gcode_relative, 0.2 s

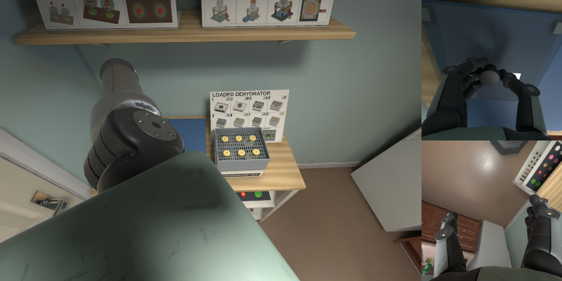R 489 -271 459, 0 0 -100, 0 100 0, 126, tips 0 -75 145, 23 74 147, 0 74 147, -23 74 147. L 132 845 40, 0 0 -100, 86 -51 0, 25, tips 0 20 144, 23 -15 145, 0 -22 147, -23 -16 145. Base. Head 58 52. Camera 93 66 779, 33 52 -79, 85 -53 0

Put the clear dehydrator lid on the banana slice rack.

T2 G91 G1 X0.0 Y0.0 Z0.0 A0.0 B0.0 C0.0 S10.0
